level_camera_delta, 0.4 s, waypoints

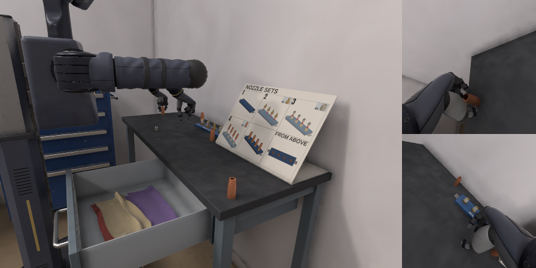R -72 266 1136, 1 100 0, 75 -1 66, 15, tips 16 26 125, 15 68 125, 6 43 74, -10 40 66, -21 39 60. L -252 311 1550, 0 100 0, -55 0 -84, 20, tips 15 -22 124, 15 -72 125, 7 -43 74, -10 -41 66, -21 -40 59. Base. Camera 1147, 1 30 96, 100 -3 0

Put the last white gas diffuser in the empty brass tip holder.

R352531530499474500501t500500500i500500500m500500500r500500500l501500500 L500500500500500500499t500500500i500500500m500500500r500500500l500500500 B500500500
